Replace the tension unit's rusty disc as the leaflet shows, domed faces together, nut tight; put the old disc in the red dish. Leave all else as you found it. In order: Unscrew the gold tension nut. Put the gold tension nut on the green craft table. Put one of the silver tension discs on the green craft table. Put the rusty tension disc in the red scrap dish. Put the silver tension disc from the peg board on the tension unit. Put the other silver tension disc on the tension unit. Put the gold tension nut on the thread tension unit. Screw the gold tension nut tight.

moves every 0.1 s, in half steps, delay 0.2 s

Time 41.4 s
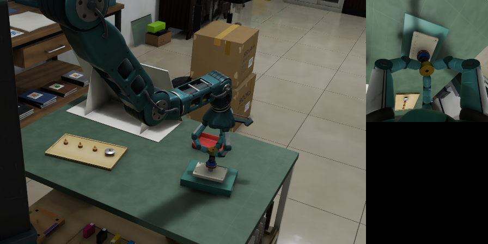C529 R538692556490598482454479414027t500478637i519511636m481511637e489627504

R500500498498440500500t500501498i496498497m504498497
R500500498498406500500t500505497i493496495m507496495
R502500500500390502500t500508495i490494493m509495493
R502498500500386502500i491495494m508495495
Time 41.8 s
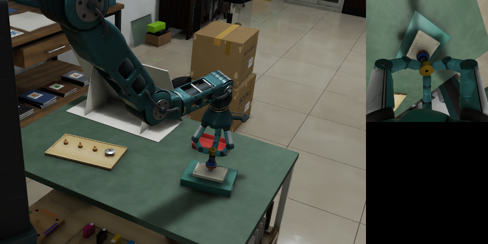C529 R538692555501598478503478402024t500478636i518510636m483510635e491626504

R502498502500386500500t500507496
R500498502500388500500
R500496502500388502500
R500498502500386502500
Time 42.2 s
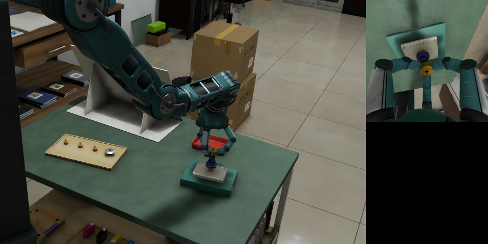C529 R539692555515598485568478430024t500479635i517510635m483510635e495623507

R500498502500386502500
R500498502500388500500
R498498502498386500500
R498498502498386500500
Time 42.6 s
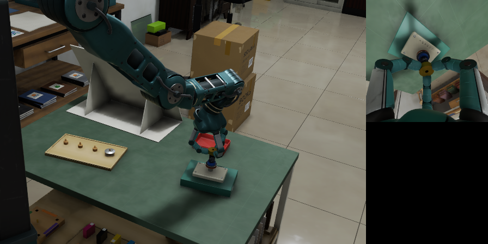C529 R539692556521598502598479504024t500479636i517510635m483510635e498617511

R498498502500388500500
R498498502500386500500
R498498502498386498500
R498498502500386498500i492494494m507495495
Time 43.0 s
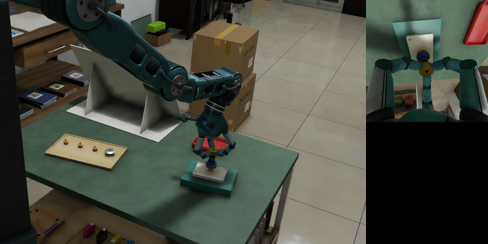C529 R539692557513598517562479576024t500479636i517510635m483510635e498615515

R498498502500386498500i493494494m507495495
R498498502500386498500i493494495m507495495
R498500500500388498500i493494495m507495495
R498500500500386498500i493494495m507495495
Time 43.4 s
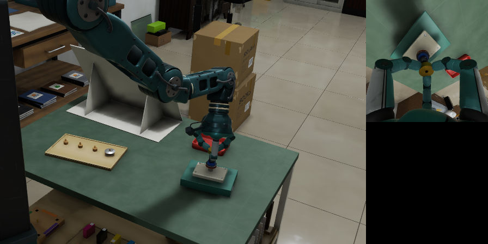C529 R538692557494598520474479594024t500478636i517510635m484510635e495618514

R498500500500386498500i493494495m507494495
R498500500500386498500i493494495m507494496
R500500500502386498500i493494495m507494496
R500500500502386500500i493494495m506494496
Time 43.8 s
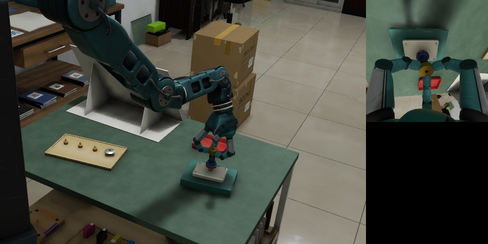C529 R538692557481598508412479543024t500478636i517510635m483510635e491623510

R500500500502386500500i493494495m506494495
R500498498502394498500i493493495m506494495
R500484494504434498500i493493495m506494496
R498472484504476498500i493493495m506494496
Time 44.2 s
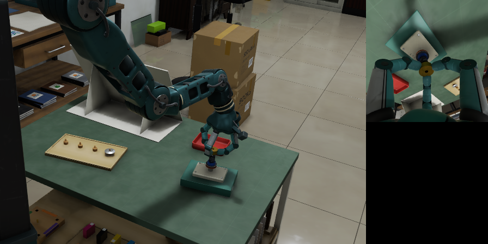C529 R537691556480598492407479469024t500478636i517510635m483510635e488626506

R493478452502496500500i494493495m506494496
R487494424i493493495m506494496
R486512406i495494496m505494497
R484530402500502498500i494493495m506494496
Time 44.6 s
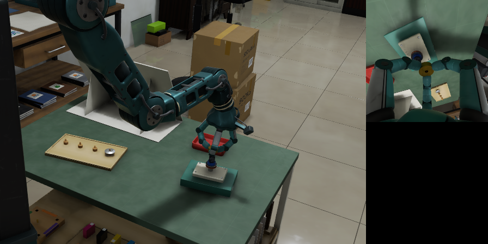C529 R536688547481598492409479464024t500478636i517510635m483510635e484632498

R486554412502506496500i494493495m506494496
R487576428502508492500i494493495m506494496
R489586440502508492500i494493495m506494496
R491586448502508492500i494493495m506494496
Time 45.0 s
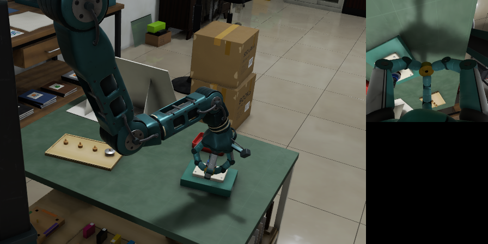C529 R533699528484599495407483467024t500478636i517510635m483510635e474639484

R495570462502508494500i494493495m506494496
R496552476500504494500i494493495m506494496
R498536488500502496500i494493495m506494496
R498528496i494493495m506494496
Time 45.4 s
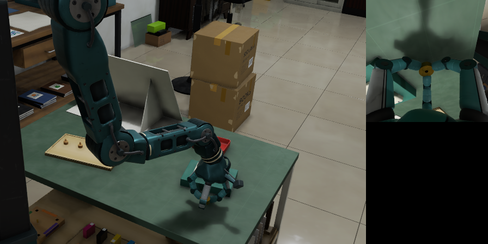C529 R532715519488599496405488472024t500478636i517510635m483510635e469641479

R500514500i494493495m505494496
Ri494493495m505494496
Ri494493496m505493496
Rt500508495i494493495m505493496
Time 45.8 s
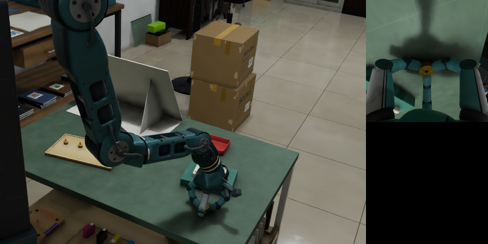C529 R532718519488599497405488472024t500478636i517510635m483510635e469641479

Ri494492495m505493496
Ri494492495m505493496
R500502500i494492495m505493496
Ri494492495m505493496
Ri494492495m505493496
R500500500i494492495m505493496
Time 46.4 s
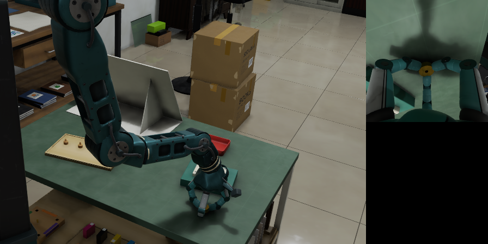C529 R532718519488599497405488472024t500479636i517510635m483510635e469641479

Ri494492495m505493496
Ri494492495m505493496
Rt500504498i497496498m503497498
Rt500499500i499500500m501500500
Ri501500500m499500500
Rt500499500i501501500m499501500
Rt500498500i502501500m498501500
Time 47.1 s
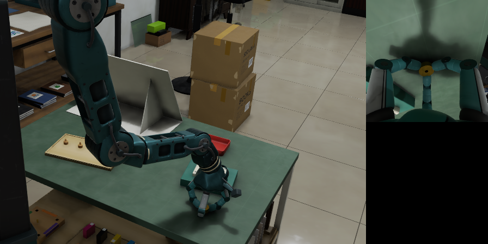C529 R532718519488599497405488472026t500477636i518510636m482510636e470641479

Ri502501500m498501500
Rt500493500i507504500m493504500
Rt500494500m493504500
Rt500496500
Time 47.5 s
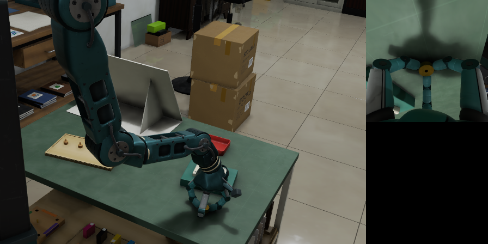C529 R532718519488599497405488472036t500472636i522513636m478513636e470641479

Rm497502501
R500488500i501501501
R500466502
R502444514500500498500
